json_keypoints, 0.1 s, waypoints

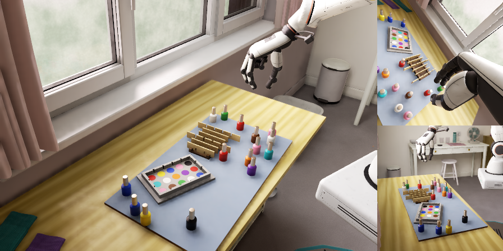R 586 55 242, -1 -1 -100, 62 78 -1, 34, tips 22 34 177, 34 88 178, 9 92 178, -14 57 94, -30 55 85. Camera -210 923 782, 69 -48 -54, -55 -83 3
{"arm": {"points": [587.3, 56.7, 361.8, 569.4, 34.1, 242.1, 603.3, 76.7, 241.4], "thumb": [21.5, 34.1, 177.0], "index": [33.7, 87.9, 178.4], "middle": [8.6, 91.7, 178.2], "ring": [-13.7, 56.9, 93.7], "little": [-30.4, 55.0, 85.2]}}

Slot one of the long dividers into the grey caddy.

{"arm": {"points": [601.1, 94.7, 361.8, 590.7, 77.4, 241.9, 609.5, 111.3, 241.6], "thumb": [21.5, 46.1, 177.0], "index": [33.6, 82.8, 178.2], "middle": [8.6, 85.7, 178.2], "ring": [-13.7, 57.0, 93.7], "little": [-30.1, 55.0, 85.1]}}
